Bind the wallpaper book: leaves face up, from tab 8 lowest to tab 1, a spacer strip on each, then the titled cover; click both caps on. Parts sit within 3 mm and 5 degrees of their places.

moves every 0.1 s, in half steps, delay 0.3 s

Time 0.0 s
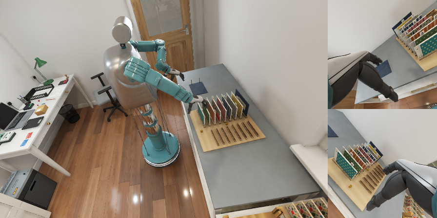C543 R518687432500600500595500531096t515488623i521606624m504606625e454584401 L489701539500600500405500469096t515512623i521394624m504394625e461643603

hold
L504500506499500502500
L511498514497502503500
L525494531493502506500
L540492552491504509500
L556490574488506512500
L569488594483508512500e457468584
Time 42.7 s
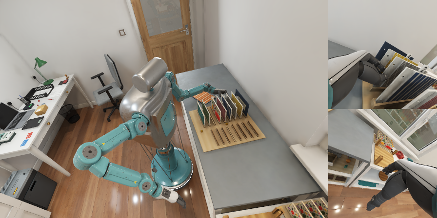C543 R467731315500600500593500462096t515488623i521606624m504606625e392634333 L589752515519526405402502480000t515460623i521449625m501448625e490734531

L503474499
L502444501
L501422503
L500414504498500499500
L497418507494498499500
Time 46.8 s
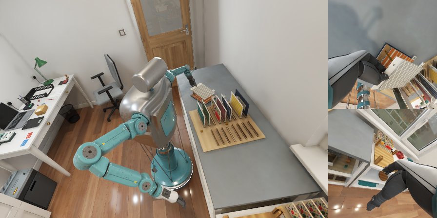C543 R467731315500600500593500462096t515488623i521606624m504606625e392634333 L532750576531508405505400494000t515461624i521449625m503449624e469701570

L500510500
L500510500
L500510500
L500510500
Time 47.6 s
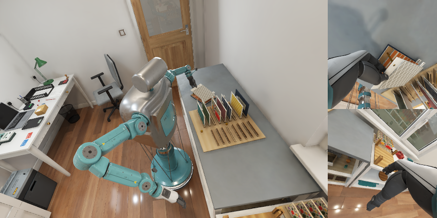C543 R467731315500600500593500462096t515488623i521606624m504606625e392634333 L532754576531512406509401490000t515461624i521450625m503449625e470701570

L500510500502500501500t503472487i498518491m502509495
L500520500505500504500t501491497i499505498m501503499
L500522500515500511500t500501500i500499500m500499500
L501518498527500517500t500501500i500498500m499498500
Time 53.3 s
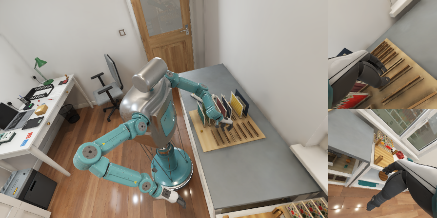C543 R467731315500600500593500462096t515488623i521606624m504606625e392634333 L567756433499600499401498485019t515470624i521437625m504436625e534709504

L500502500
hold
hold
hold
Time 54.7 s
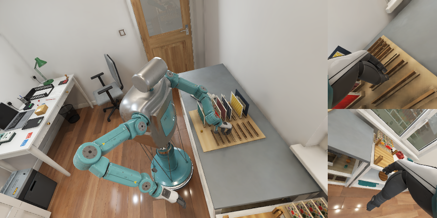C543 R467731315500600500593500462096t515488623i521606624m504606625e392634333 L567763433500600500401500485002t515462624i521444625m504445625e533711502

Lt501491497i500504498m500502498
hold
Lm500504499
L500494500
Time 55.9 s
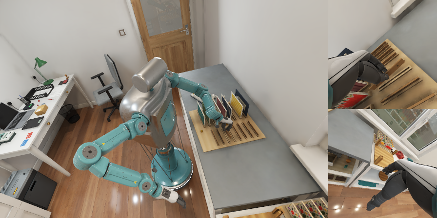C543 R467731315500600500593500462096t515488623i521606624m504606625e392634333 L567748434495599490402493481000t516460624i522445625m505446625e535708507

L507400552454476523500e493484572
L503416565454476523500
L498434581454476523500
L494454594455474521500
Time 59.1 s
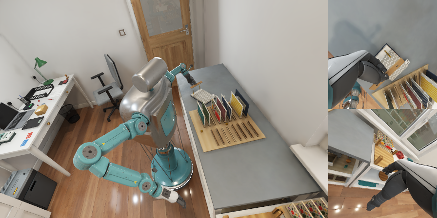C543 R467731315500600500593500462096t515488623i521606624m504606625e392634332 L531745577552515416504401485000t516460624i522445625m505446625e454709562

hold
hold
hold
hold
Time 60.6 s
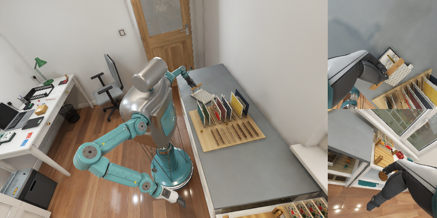C543 R467731315500600500593500462096t515488623i521606624m504606625e392634332 L531751577553515416502401484000t516460624i522445625m505446625e455711561

L500510500
L500508500
hold
hold
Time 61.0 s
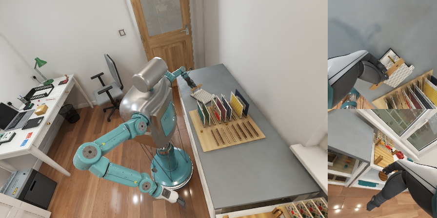C543 R467731315500600500593500462096t515488623i521606624m504606625e392634332 L531753577553515416502401484000t516460624i522445625m505446625e456712561

L500508500502500501500t501494498m500502499
L500516500504500502500t500497499i500502499m500501499
L503518499510500507500t500501500i500499500m500499500
L503516499518500513500t500501500m500499500
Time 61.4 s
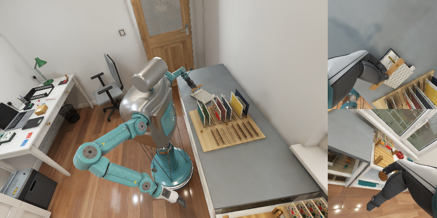C543 R467731315500600500593500462096t515488623i521606624m504606625e392634332 L531754577553515416502401484000t516460624i522445625m505446625e456712561

L501514498522500515500t500502500i500498500m500498500
L501516498524500515500t500502500i500497500m500497500
L501516498524500515500t500504500i500495500m500496500
L500514500522500515500t500504500i500496500m500496500
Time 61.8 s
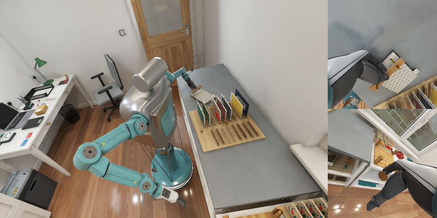C543 R467731315500600500593500462096t515488623i521606624m504606625e392634332 L531758577551526418509404475003t516462625i522444625m504445625e455711561

L497508507514500509500i500498500
L491502514
L485496522
L481492527
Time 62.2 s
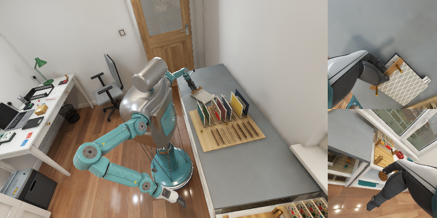C543 R467731315500600500593500462096t515488623i521606624m504606625e392634332 L531762578548544424518410460011t515466624i522439625m504441625e453709562

L479482530
L480474528
L487480518
L495492506
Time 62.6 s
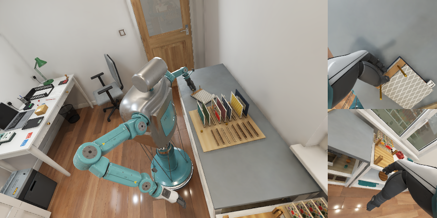C543 R467731315500600500593500462096t515488623i521606624m504606625e392634332 L528760582547545424519411459012t515467624i522439625m504440625e452707563

hold
hold
hold
L502494496505502498500t500503500i499497500m500497500
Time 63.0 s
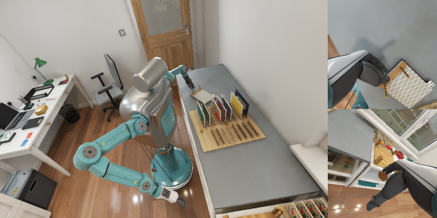C543 R467731315500600500593500462096t515488623i521606624m504606625e392634332 L526757586547545424519411459012t515467624i522439625m504440625e452706564

L503486493511504496500
L504474486519508491500
L505464480530512487500
L507456470540516481500
L510454459544520476500
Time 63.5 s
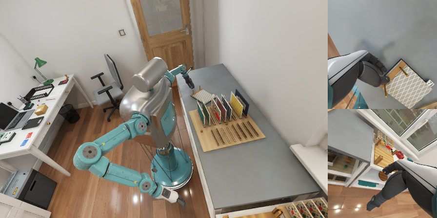C543 R467731315500600500593500462096t515488623i521606624m504606625e392634332 L526755585547548426516413454017t515469624i521437625m504437625e449706563

L512460446544524472500
L513470438542528471500
L516484428538530469500
L517496420534534465500
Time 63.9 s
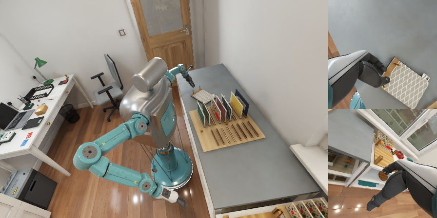C543 R467731315500600500593500462096t515488623i521606624m504606625e392634332 L528747578546562436497429429018t515470624i521436625m504437625e438706557

L514506412526538463500
L511514410519540463500e462520439
L506516410512542464500
L501516412507544466500
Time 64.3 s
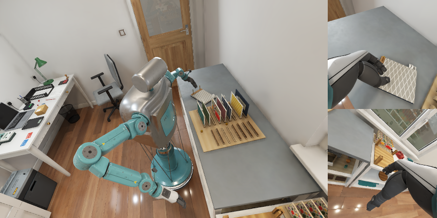C543 R467731315500600500593500462096t515488623i521606624m504606625e392634332 L531744562547567443465455418018t515470624i521436625m504437625e429712545

L495512421501544470500
L491510430496542472500
L486508434492540474500
L483506437489538475500
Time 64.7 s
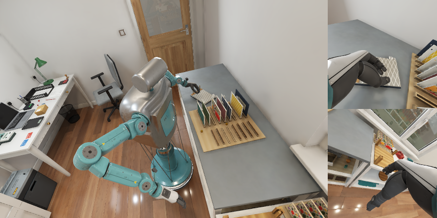C543 R467731315500600500593500462096t515488623i521606624m504606625e392634333 L532747543545561435432476431018t515470624i521436625m504437625e423712537

L479504435488540474500
L478502433487542472500
L481502436488538474500
L486504445490530480500
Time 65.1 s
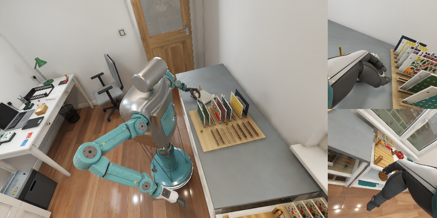C543 R467731315500600500593500462096t515488623i521606624m504606625e392634333 L529748529534549420412487454018t515470624i521436625m504437625e423713534

L491506458492520488500
L496504470496510494500
L499502484499504497500
hold
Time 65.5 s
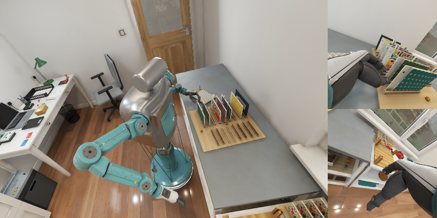C543 R467731315500600500593500462096t515488623i521606624m504606625e392634333 L525748516521537410403500478018t515470624i521436625m504437625e425719530

hold
hold
L503506488t500494500i500504500m500505500e500498504
L505510474e499492511
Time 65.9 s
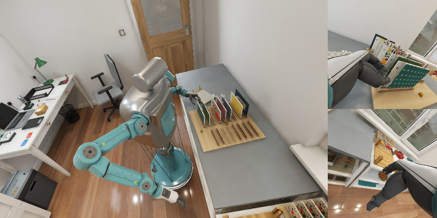C543 R467731315500600500593500462096t515488623i521606624m504606625e392634333 L524749513519536409402502480018t515470624i521436625m504437625e426719529

L505512469t500494500i500504500m500505500e500490515
L504512471t500495500i500505500m500505500e501490518
L503508479t500495500m500505500e502496510
L502504490t500495500i500505500m500505500e501500503
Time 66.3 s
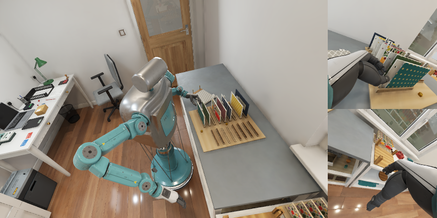C543 R467731315500600500593500462096t515488623i521606624m504606625e392634332 L525750508519536409402502481009t515464625i521440625m504441625e425718531

L502502496t500495500i500505500m500505500
Lt499500500i500505500m500501500
Lt500491497i500504498m500503498
Lt502475489i499513493m500508495
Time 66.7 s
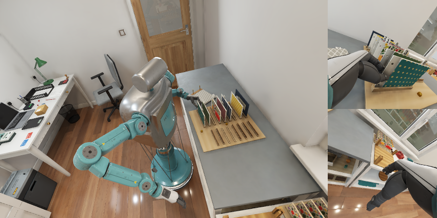C543 R467731315500600500593500462096t515488623i521606624m504606625e392634333 L526751506519536409402502480000t516461625i521445626m504446626e425717532

Lt505462479i498521488m500513493
Lt506459476i498525486m501515492
hold
Lt506461477
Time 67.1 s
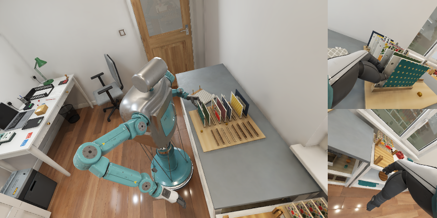C543 R467731315500600500593500462096t515488623i521606624m504606625e392634333 L526751505519536409402502480000t515458624i521446625m503446625e425717532

hold
L498494499
L498482499
L498460499
L497434501
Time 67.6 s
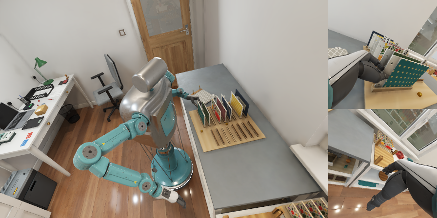C543 R467731315500600500593500462096t515488623i521606624m504606625e392634333 L526751505519536409402502480000t515458624i521447625m501447625e425717532

L498420504
L502420505497502503500
L507430514493502506500
L512448527488504512500
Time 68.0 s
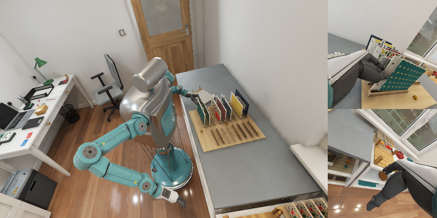C543 R467731315500600500593500462096t515488623i521606624m504606625e392634333 L525739506519537409402502480000t516458624i521446625m501448625e422712536

L518466546480508519500t504460476
L526482567472510527500
L528494588466512535500
L523504603466512541500
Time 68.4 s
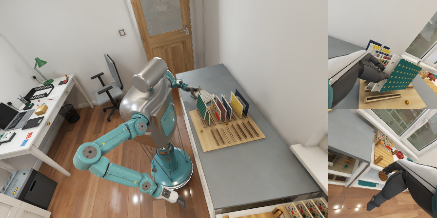C543 R467731315500600500593500462096t515488623i521606624m504606625e392634333 L527727511513531406402492484000t516458624i521446625m501449624e426707546

L515514615466510544500e573494551
L502522624469508548500e574492545
L493528629475506550500e574490541
L490530627480502553500e574480541
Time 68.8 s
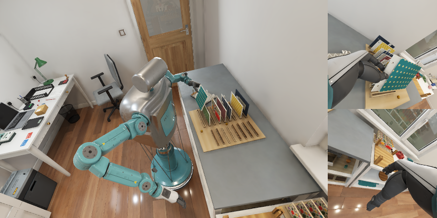C543 R467731315500600500593500462096t515488623i521606624m504606625e392634332 L531727532499508400408462498000t516458624i521446625m501449624e441705559

L489530620486498555500
L488532611491496558500
L490532594497492558500
L492532574504490559500
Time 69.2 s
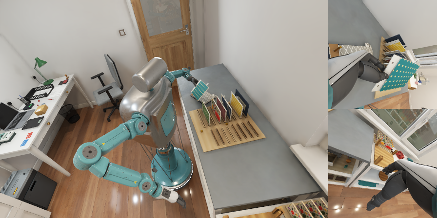C543 R467731315500600500593500462096t515488623i521606624m504606625e392634332 L530732559498491400428431508000t516458624i521446625m502449624e456701568

L498534552506488558500t503460476i498526486
L504536530509488557500
L509536513511488553500
L510536502510488546500
